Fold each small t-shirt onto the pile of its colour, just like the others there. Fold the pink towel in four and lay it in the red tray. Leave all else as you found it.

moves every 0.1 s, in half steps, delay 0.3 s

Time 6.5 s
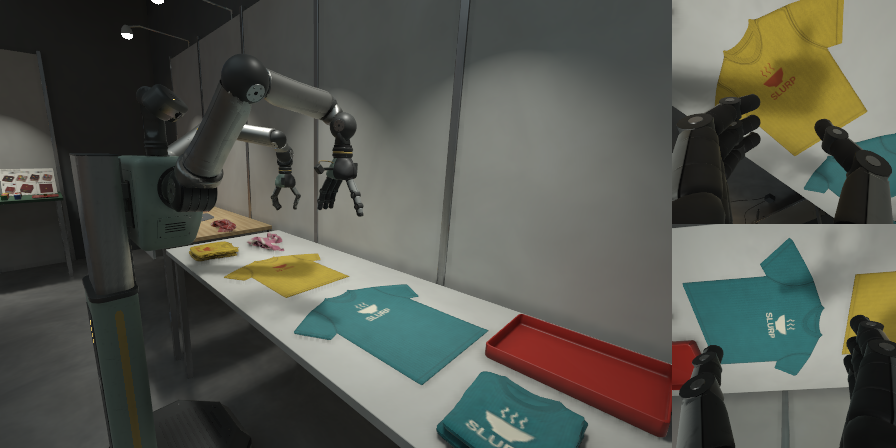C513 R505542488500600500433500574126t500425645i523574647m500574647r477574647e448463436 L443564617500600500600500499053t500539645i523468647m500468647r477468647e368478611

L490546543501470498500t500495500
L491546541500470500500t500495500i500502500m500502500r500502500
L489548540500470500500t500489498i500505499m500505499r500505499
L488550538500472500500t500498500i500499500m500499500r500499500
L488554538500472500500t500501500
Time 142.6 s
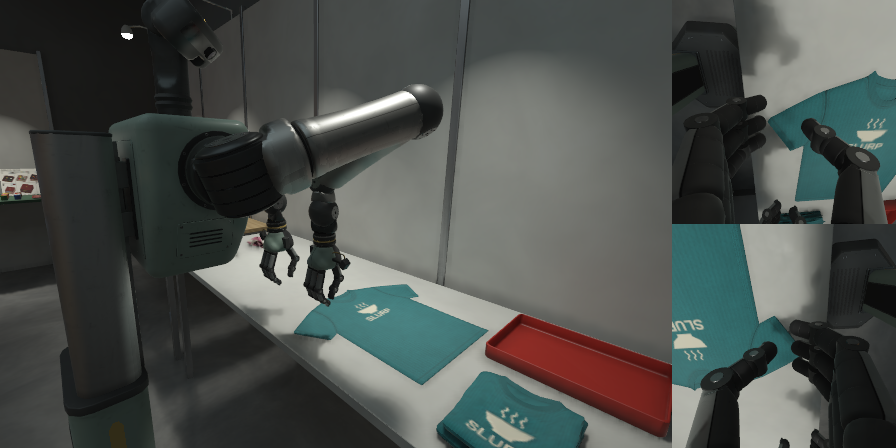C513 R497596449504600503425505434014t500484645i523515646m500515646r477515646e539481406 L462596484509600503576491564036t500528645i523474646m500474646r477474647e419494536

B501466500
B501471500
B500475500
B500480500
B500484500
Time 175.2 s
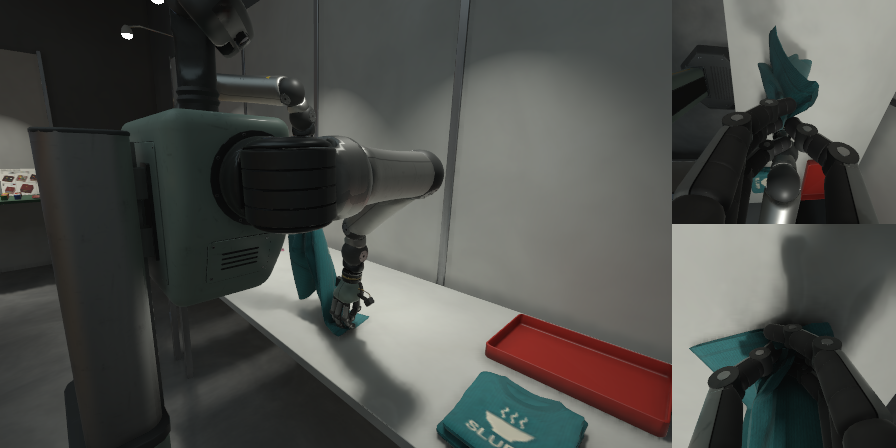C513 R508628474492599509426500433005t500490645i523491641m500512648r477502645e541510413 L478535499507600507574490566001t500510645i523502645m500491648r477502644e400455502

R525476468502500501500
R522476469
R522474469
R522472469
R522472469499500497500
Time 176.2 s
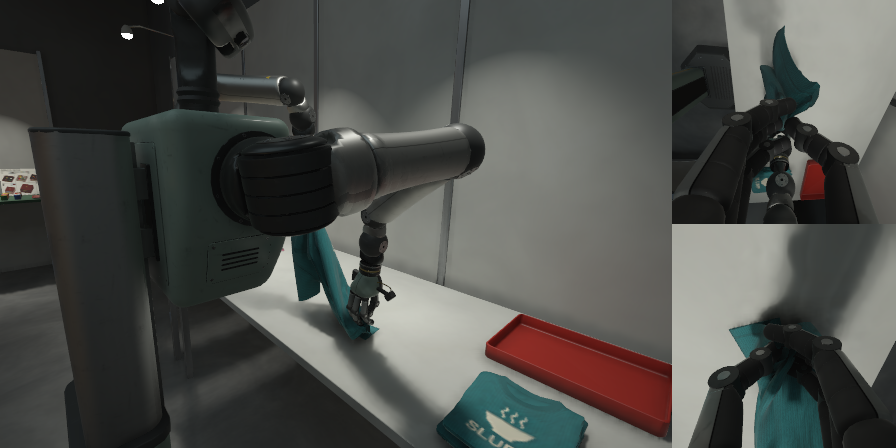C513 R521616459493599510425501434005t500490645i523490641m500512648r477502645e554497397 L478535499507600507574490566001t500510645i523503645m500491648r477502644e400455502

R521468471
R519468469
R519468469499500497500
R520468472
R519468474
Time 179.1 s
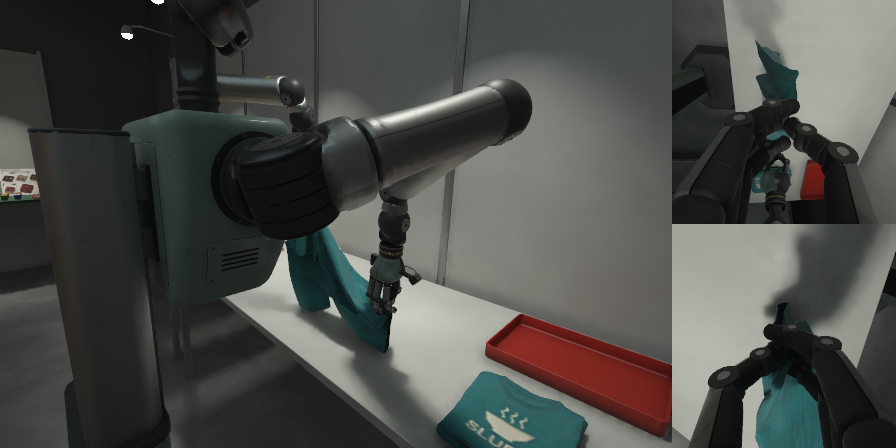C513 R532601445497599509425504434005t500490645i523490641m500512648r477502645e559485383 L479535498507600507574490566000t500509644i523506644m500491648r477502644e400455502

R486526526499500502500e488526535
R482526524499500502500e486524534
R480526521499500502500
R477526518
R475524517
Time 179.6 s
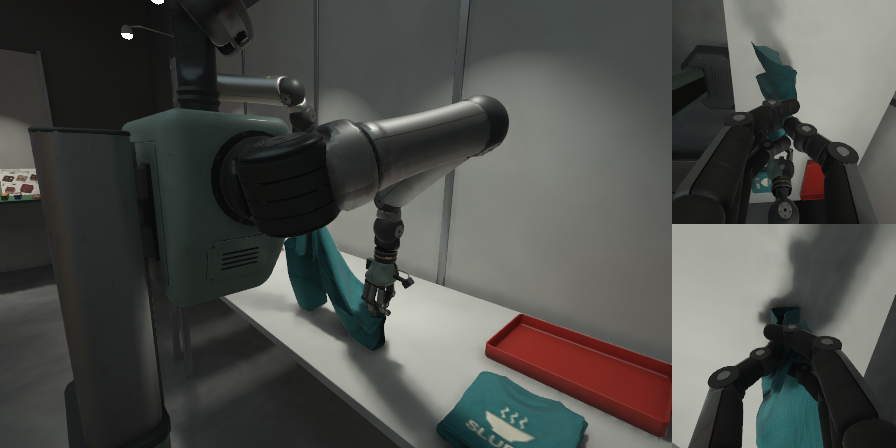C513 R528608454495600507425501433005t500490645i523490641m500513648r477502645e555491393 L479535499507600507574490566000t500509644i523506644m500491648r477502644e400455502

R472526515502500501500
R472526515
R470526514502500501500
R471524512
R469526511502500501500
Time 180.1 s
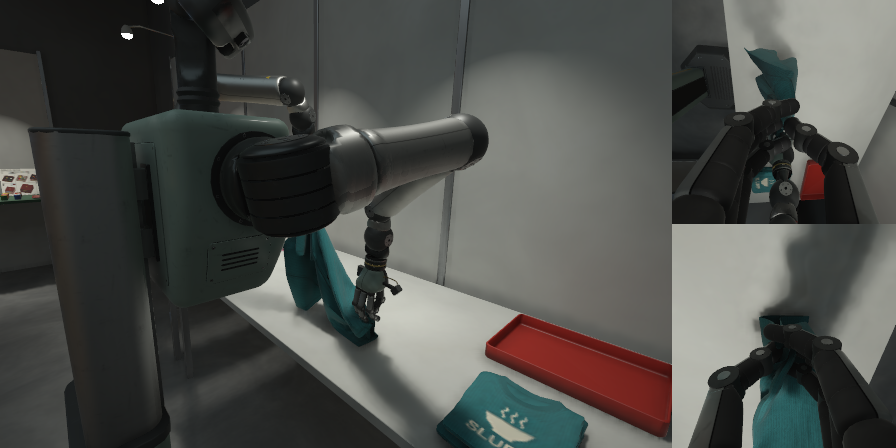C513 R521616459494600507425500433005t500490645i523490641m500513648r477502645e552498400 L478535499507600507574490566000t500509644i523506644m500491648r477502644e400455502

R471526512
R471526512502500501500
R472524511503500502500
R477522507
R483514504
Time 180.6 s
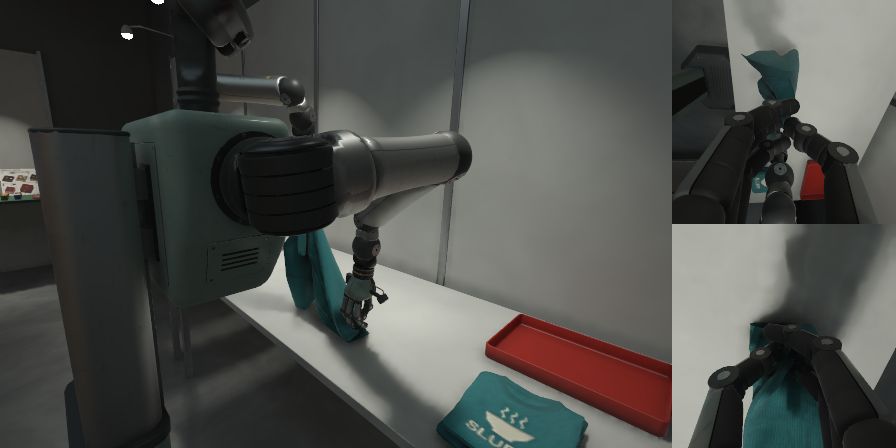C513 R513623464493599508425500433005t500490645i523490641m500513648r477502645e548504406 L478535499507600507574490566000t500509644i523506644m500491648r477502644e400455502

R490508501
hold
hold
hold
hold
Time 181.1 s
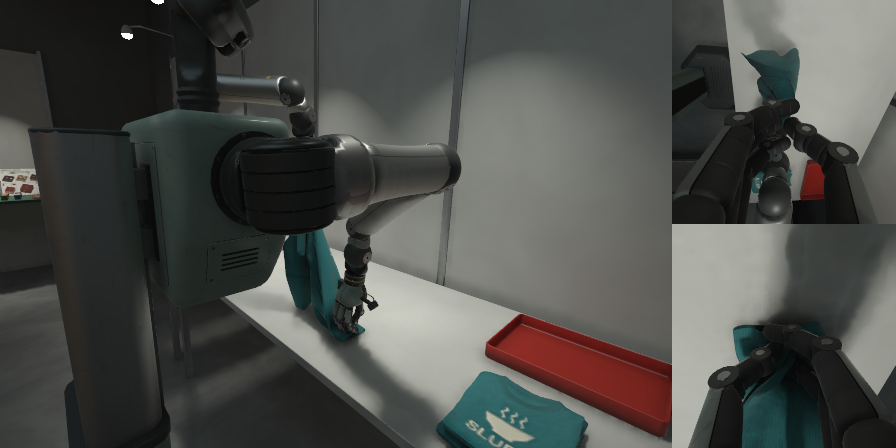C513 R509627465492599509425500433005t500490645i523490641m500513648r477502645e546508408 L478535499507600507574490566000t500509644i523506644m500491648r477502644e400455502

hold
R502498497
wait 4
Rm500483493
Rt500515492i500507503m500488495r500497498
Rt500498498i500519505m500502498r500512501
Rt500483500i500532505m500513498r500524501
Rt500479501i500526503m500515499
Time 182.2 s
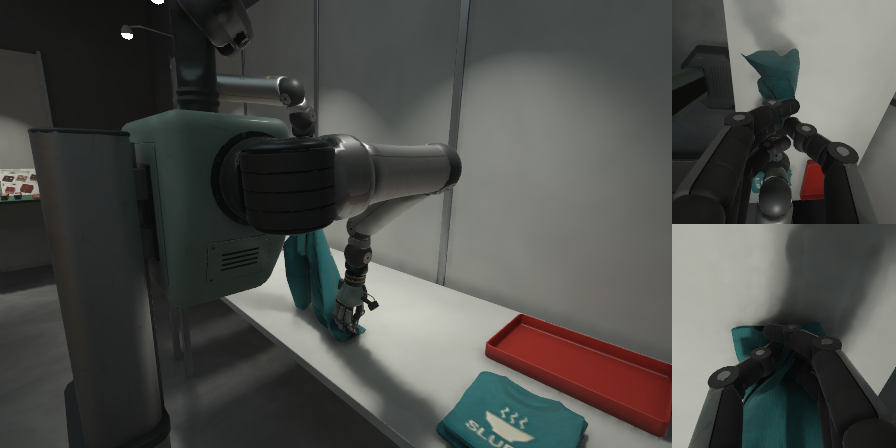C513 R509627465492599509425500433005t500490644i523491641m500513648r477502645e546508408 L478535499507600507574490566000t500509644i523506644m500491648r477502644e400455502

Rt500481501i500519501m500515499r500518500
Rt500490500i500513500m500506500r500509500
Rt500497500i500507500r500504500
hold
Rm500499500
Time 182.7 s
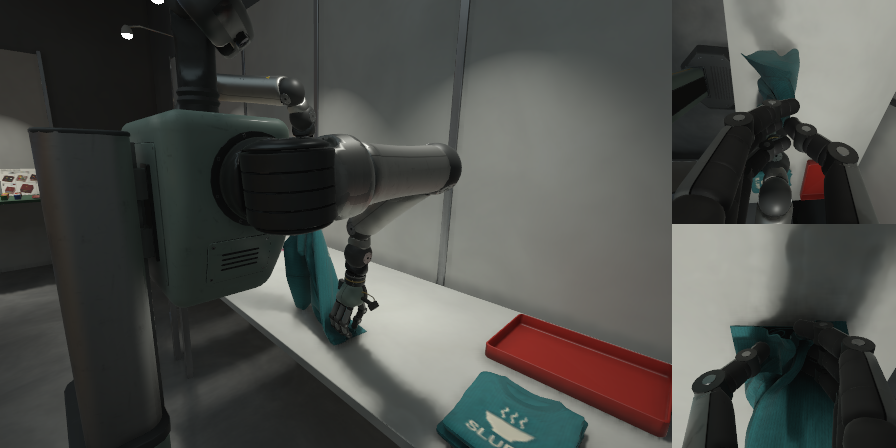C513 R509627465492599509425500433041t500471645i523524646m500529646r477527646e546508408 L478535499507600507574490566000t500509644i523506644m500491648r477502644e400455502

hold
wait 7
R501490494503500502500
R500480488507500504500e516484482
R499472483509500508500
R497472479511500509500
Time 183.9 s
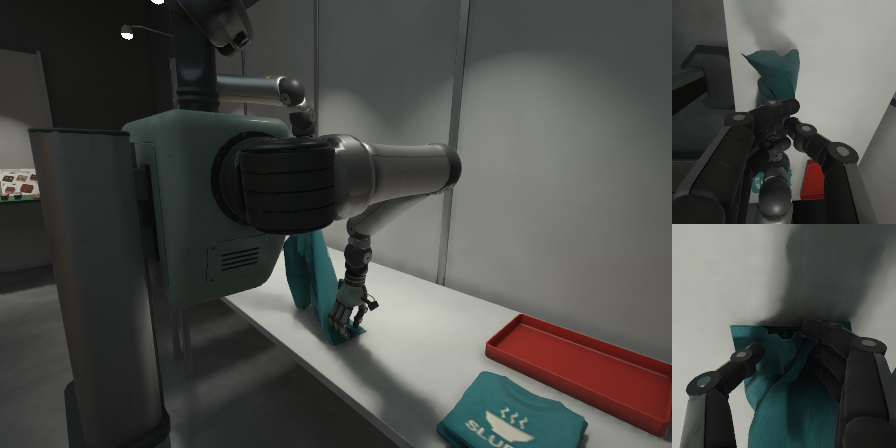C513 R510626465491599510425500434040t500470645i523528646m500528646r477528646e547508407 L478535499507600507574490566000t500509644i523506644m500491648r477502644e400455502

R492476476511500509500
R488484471509500508500
R482490468509500508500
R480494464507500507500
R481496469506500506500
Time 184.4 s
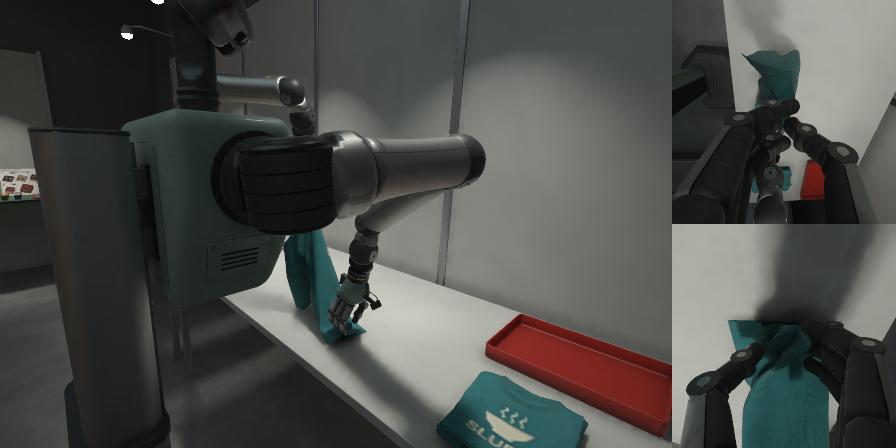C513 R508620460484597518425500434040t500470645i523528646m500528646r477528646e555504398 L479535498507600507574490566000t500509644i523506644m500491648r477502644e400455502

R484496476504500505500
R491498485
R497498493502500501500
hold
hold
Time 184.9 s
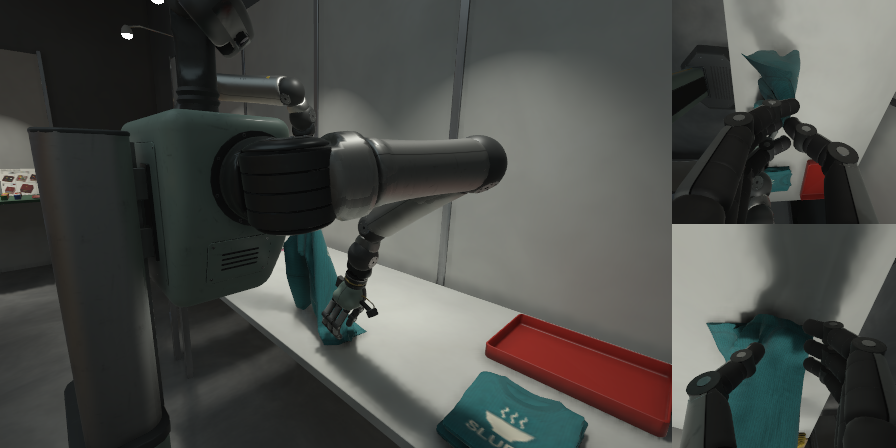C513 R504619453480595523425500434040t500470645i523528646m500528646r477528646e559505391 L479535498507600507574490566000t500509644i523506644m500491648r477502644e400455502

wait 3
R492500497497500498500t500502500i500498500m500498500r500499500
R485502498494500494500t500501500i500501500m500500501r500501500
R474506500491500492500t500506499i500498500m500497500r500497500
R471508501489500488500t500501500i500500501m500499500r500500501
R471510501487498487500t500502500i500497500m500496499r500497500
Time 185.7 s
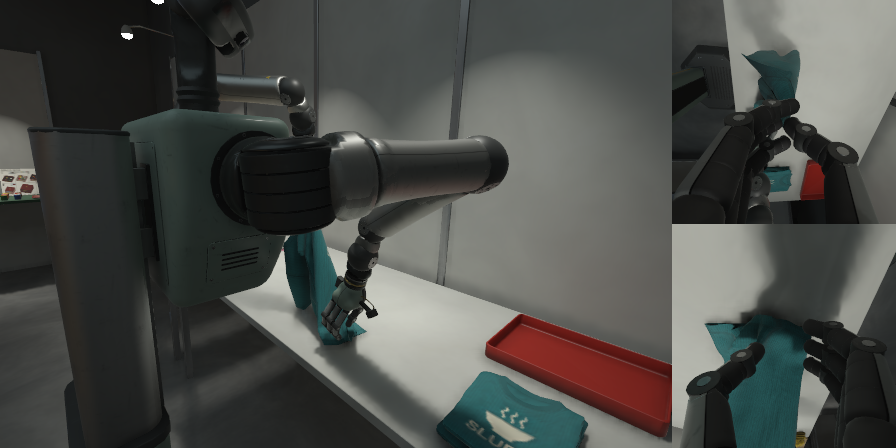C513 R502619453481596521425500434039t500471645i523527646m500528647r477528646e557505393 L479535498507600507574490566000t500509644i523506644m500491648r477502644e400455502

R475512503487498487500t500507498i500496499m500495499r500497499
R478516505486500489500t500501500i500499500m500499500r500499500
R481516507487500490500t500502500i500499500m500499500r500499500
R484518507489500488500t500498501m500500501e452506546
R487522506490500489500e453512541
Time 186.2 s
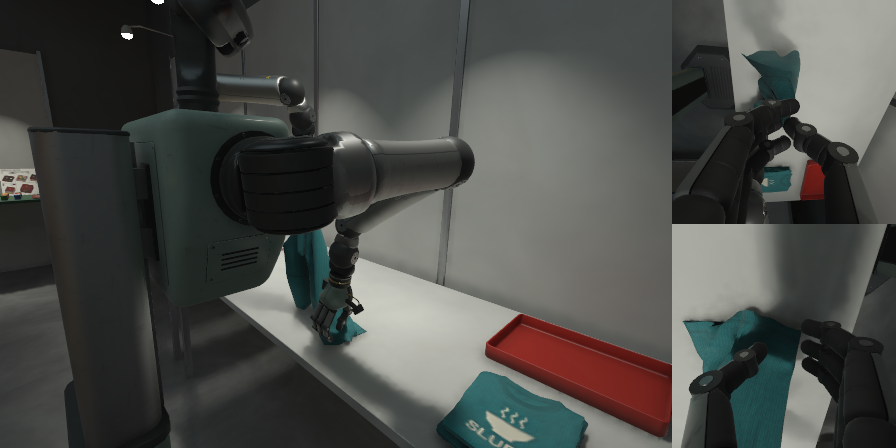C513 R496623454491599511426500433030t500476644i523524646m500524646r477525646e546506408 L478535499507600507574490566000t500509644i523506644m500491648r477502644e400454502

R490520505491500492500e464512532
R493514503493500496500
R499506502498500496500
hold
hold
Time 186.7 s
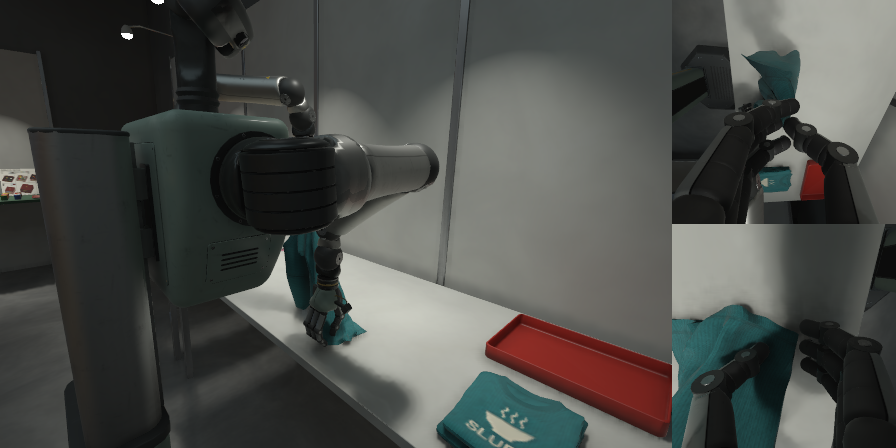C513 R492628456499600501426500433031t500475645i523524646m500524647r477525646e536508417 L478535499507600507574490566000t500509644i523506644m500491648r477502644e400454502

hold
hold
Rt500499500
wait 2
R499500497
R499502497
R499504497
R499504497
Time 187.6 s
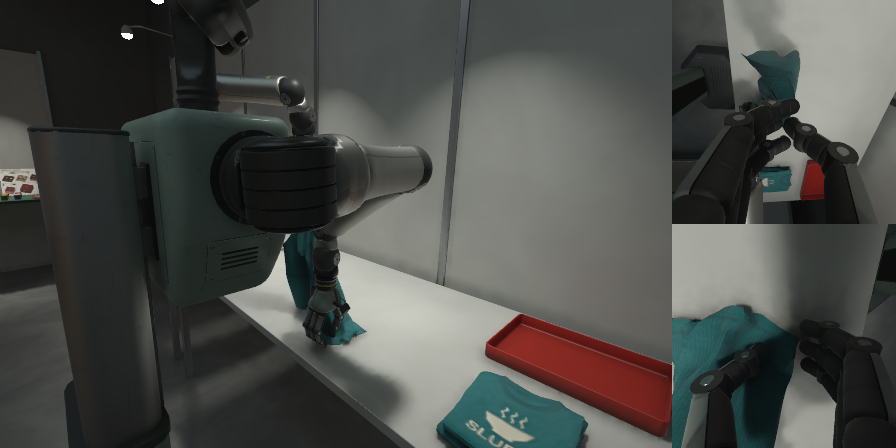C513 R492629456500600500426500433032t500474645i523524646m500524647r477525646e535509417 L478535499507600507574490566000t500509644i523506644m500491648r477502644e400454502

hold
R499502497
Rt500500501
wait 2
R498504496t500499501
hold
R500504496499500502500
hold
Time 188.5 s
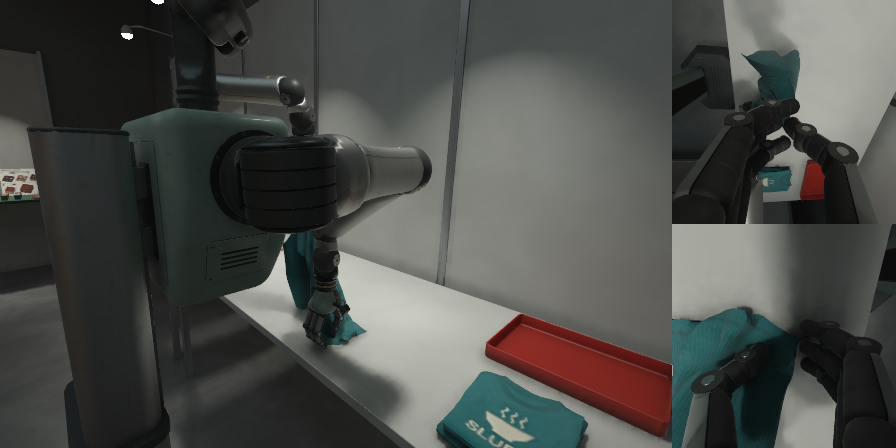C513 R492629457501600501426501433031t500475645i523524646m500524647r477525646e535509418 L478535498507600507574490566000t500509644i523506644m500491648r477502644e400454502

hold
Rt500502500i500499500m500497499r500499500
R498502496t500505500i500496501m500494500r500496501
hold
Rt500505500i500495500m500495500r500495500
Rt500505500i500494500m500494500r500494500
R499504494t500505500i500494500m500494500r500494500
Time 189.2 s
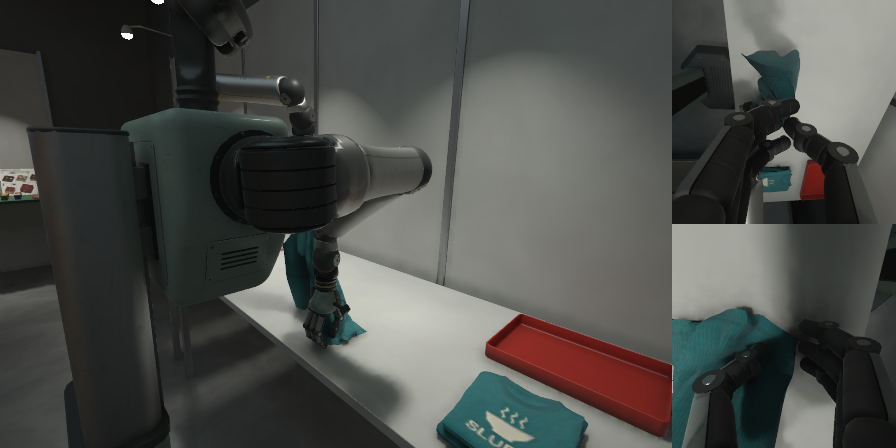C513 R492629457501600500426501433024t500478645i523522647m500519647r477522647e535509418 L478535499507600507574490566000t500509644i523506644m500491648r477502644e400454502

Rt500505500i500494500m500495500r500494500
Ri500494500m500494500r500494500
R498502496t500504501i500494500m500494500r500494500
Rt500504501i500494500m500494500r500494500
Rt500504500i500494499m500494499r500494499
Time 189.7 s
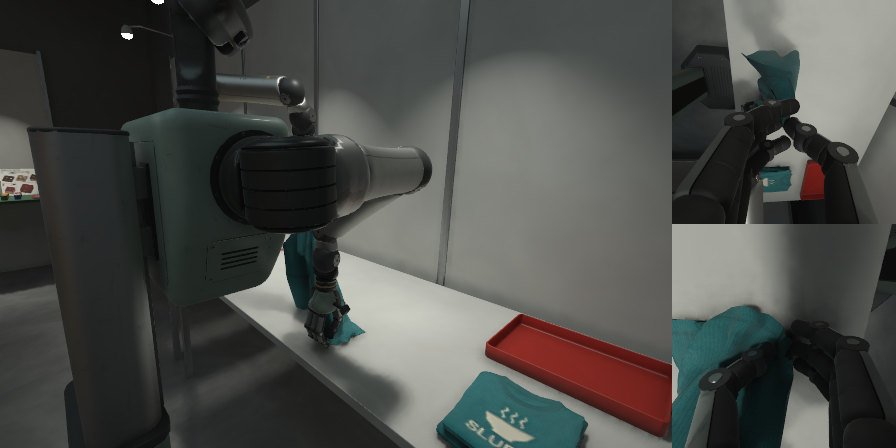C513 R493629457500600500426501433011t500484644i523514647m500512647r477515647e535509418 L478535498507600507574490566000t500509644i523506644m500491648r477502644e400454502

Rt500505500i500494499m500494499r500494499
Rt500505500i500494500m500494500r500494500
Rt500499500r500495500
Rt500500499i500495500m500494499r500495500
Rt500508497i500497498m500494497r500497498
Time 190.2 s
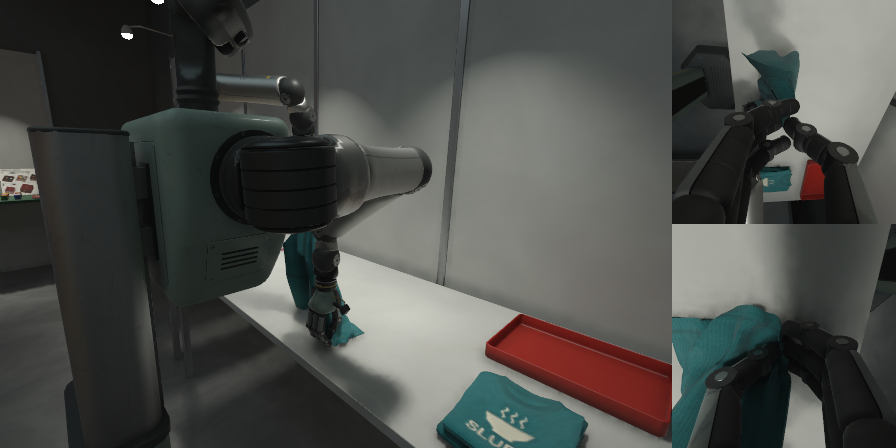C513 R492629457500600500426500433000t500488645i523506646m500506647r477506646e535509418 L478535499507600507574490566000t500509644i523506644m500491648r477502644e400454502

Rt500517493i500494496m500490495r500494496
R500502496t500524488i500491495m500486493r500491495
Rt500524487i500492496m500485492r500492496
Rt500522488
R499502497i500498499m500482492
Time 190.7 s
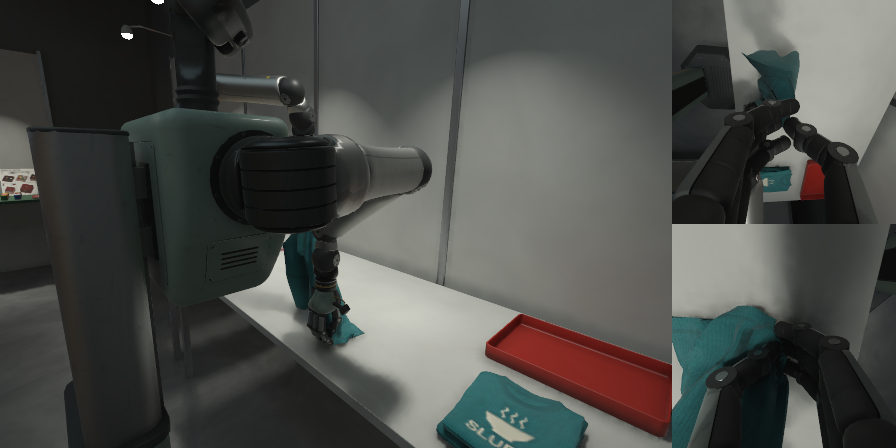C513 R492629457500600500426500433000t500489645i523498644m500506648r477499644e535509418 L478535499507600507574490566000t500509644i523506644m500491648r477502644e400454502

hold
R499502497
hold
hold
hold
hold
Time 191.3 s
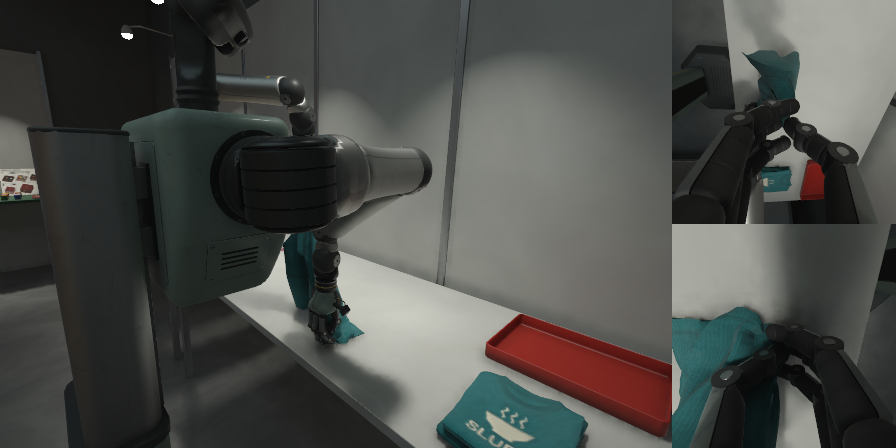C513 R492630456500600500426500433000t500494643i523492641m500510649r477493641e535510418 L478535499507600507574490566000t500509644i523506644m500491648r477502644e400454502

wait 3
R499504497
hold
R499502497
hold
hold
R505496492
R511490486
R520482479m500479491
R525476475
R529472473
R529470473
R528470475500502500500
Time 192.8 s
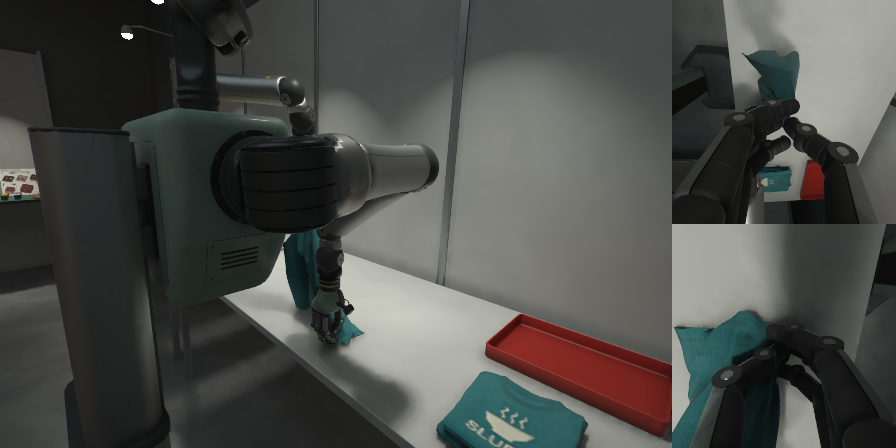C513 R497626452500600500426500433000t500495643i523492641m500510649r477493641e540507414 L478535499507600507574490566000t500509644i523506644m500491648r477502644e400454502

R528470475
R528470475501500498500
R527470476
R527470476
R528468478
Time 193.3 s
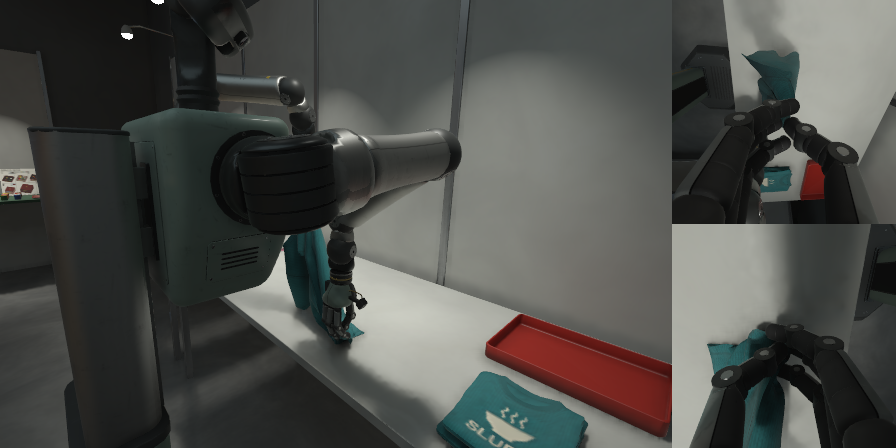C513 R504619446500600500425501434000t500495643i523492641m500510649r477493641e547500406 L478535499507600507574490566000t500509644i523506644m500491648r477502644e400454502

R527468479501500498500e515468472
R527468479
R526468481
R528468482
R528468482501500498500
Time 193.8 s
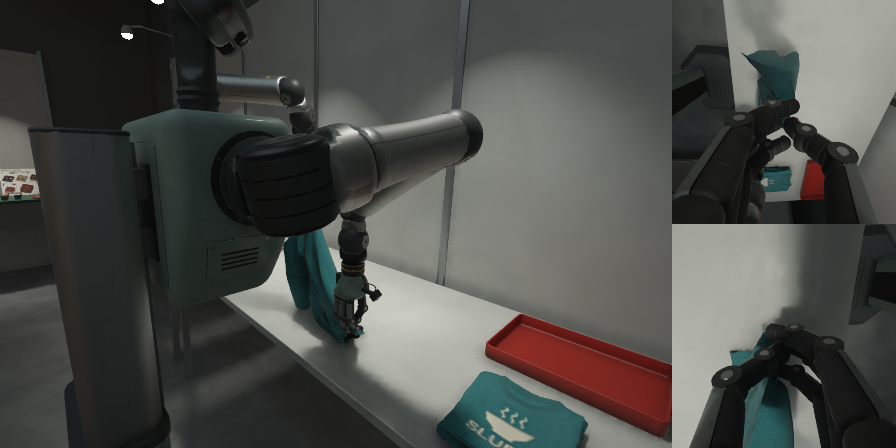C513 R512611441501600501425502433000t500495643i523492641m500510649r477493641e552492398 L478535499507600507574490566000t500509644i523506644m500491648r477502644e400455502

R528466482
R528466482
R527466484501500498500
R522472488
R515480491
